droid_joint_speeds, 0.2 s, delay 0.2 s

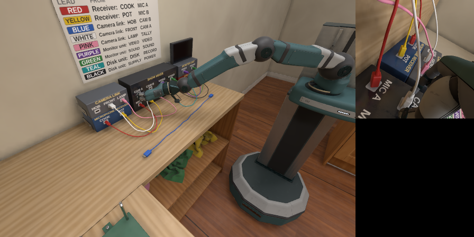R joints 50 72 52 -22 -79, 604 -685 105, 4 -96 -28, 100 4 2, 17, tips 15 24 125, 15 69 125, 7 43 70. Torso joints 650. Base. Camera 1040 -33 540, -58 -53 -62, -67 74 0

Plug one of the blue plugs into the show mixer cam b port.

[-0.14, -0.58, 0.96, -0.38, 0.00, 0.82, 0.000, 0.000, 0.000, 0.000, 0.000, 0.000, 0.000, 0.000, 0.009, 0.000, 0.000, 0.000, 0.00]
